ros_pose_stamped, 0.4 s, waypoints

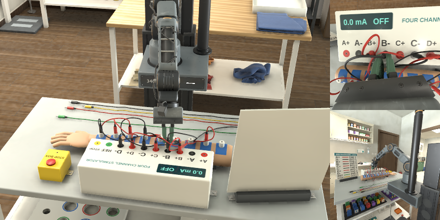R 700 76 158, 52 5 -86, 10 -99 0, 10. Base. Camera 1871 183 1035, -83 -8 -54, -10 99 0
pose: {position: {x: 0.6997, y: 0.0755, z: 0.1581}, orientation: {x: -0.962, y: -0.051, z: -0.269, w: 0.013}}
gripper: {position: 0.0103}
base: {forward: 0.0000, left: 0.0000, turn_left: 0.000}

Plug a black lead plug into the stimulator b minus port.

pose: {position: {x: 0.6998, y: 0.0754, z: 0.1477}, orientation: {x: -0.962, y: -0.052, z: -0.267, w: 0.014}}
gripper: {position: 0.0000}
base: {forward: 0.0004, left: 0.0000, turn_left: 0.000}
